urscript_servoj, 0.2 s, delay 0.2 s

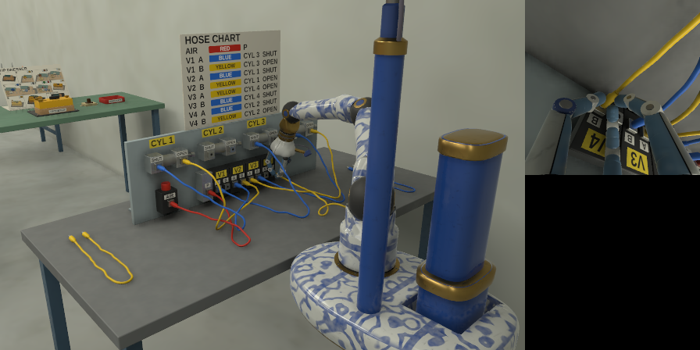R joints -125 -63 -118 68 -54 60 -95, 659 -252 69, 31 1 -95, -12 99 -3, 12, tips 0 -20 147, 10 6 146, -9 5 146. Torso joints 507. Base. Camera -560 889 647, 71 -62 -33, -66 -75 0
servoj([-2.1752, -1.0952, -2.0522, 1.1879, -0.9418, 1.0475, -1.6599])
rq_move(234)
set_thumb([0.000, -0.020, 0.147])
set_index([0.010, 0.006, 0.146])
set_middle([-0.009, 0.005, 0.146])
set_torso([0.507])
set_base([0.000, 0.000, 0.0000])

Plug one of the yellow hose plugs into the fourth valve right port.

servoj([-2.2047, -1.1133, -2.0507, 1.1304, -0.9424, 1.0771, -1.6935])
rq_move(255)
set_thumb([0.000, -0.009, 0.142])
set_index([-0.004, -0.002, 0.139])
set_middle([0.005, -0.003, 0.138])
set_base([0.000, 0.000, -0.0001])
